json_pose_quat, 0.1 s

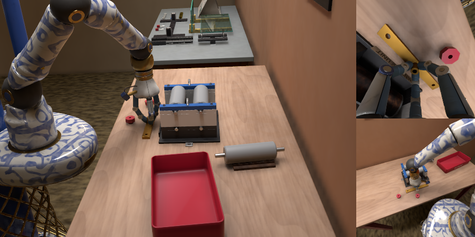R 325 265 24, 3 -2 -100, -65 76 -3, 10, tips 0 -15 146, 11 6 146, -11 6 146. Base. Camera 934 -811 627, -38 81 -44, 92 39 -6
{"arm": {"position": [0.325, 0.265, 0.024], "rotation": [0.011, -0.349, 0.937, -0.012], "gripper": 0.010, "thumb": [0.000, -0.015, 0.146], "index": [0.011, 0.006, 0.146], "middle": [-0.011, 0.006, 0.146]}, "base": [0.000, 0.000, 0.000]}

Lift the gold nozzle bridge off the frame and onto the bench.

{"arm": {"position": [0.325, 0.265, 0.021], "gripper": 0.000, "thumb": [0.000, -0.006, 0.142], "index": [0.003, -0.001, 0.141], "middle": [-0.003, 0.000, 0.141]}}
